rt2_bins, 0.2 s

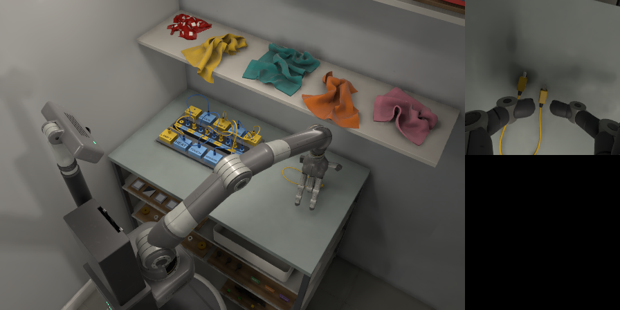R 739 -172 35, 3 -10 -99, -93 -36 1, 20, tips 0 -23 158, 30 125 157, 0 20 160, -30 125 157. Base. Camera -233 -691 1381, 46 48 -74, 73 -69 0

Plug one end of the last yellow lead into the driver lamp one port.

0 127 129 118 128 128 126 222 128 128 128 128 128 128 128 128 128 128 128 128 128 128 128
